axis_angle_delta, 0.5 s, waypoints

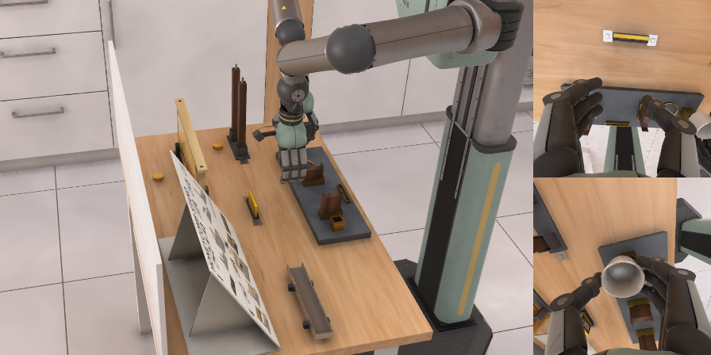R 373 -148 96, 0 0 -100, -99 16 0, 51, tips 0 -34 145, 23 28 146, 0 35 147, -23 28 146. L 455 54 133, 0 0 -100, 0 -100 0, 57, tips 0 38 145, 23 -37 147, 0 -37 147, -23 -36 147. Base. Camera 961 1574 1266, -23 -78 -59, -96 26 3

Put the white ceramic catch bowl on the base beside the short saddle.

right position: -1.6 5.8 -1.5; rotation: 0.02 -0.03 1.00 9.3; gripper: 3.6; thumb: 0.0 0.6 -0.1; index: 0.0 0.0 0.0; middle: 0.0 -0.8 -0.1; ring: 0.0 -0.1 0.0
left position: 0.0 0.0 0.0; rotation: 0.82 0.49 0.29 0.3; gripper: 5.7; thumb: 0.0 0.0 0.0; index: 0.0 0.0 0.0; middle: 0.0 0.0 0.0; ring: 0.0 0.0 0.0
base: 0.0 0.0 0.0
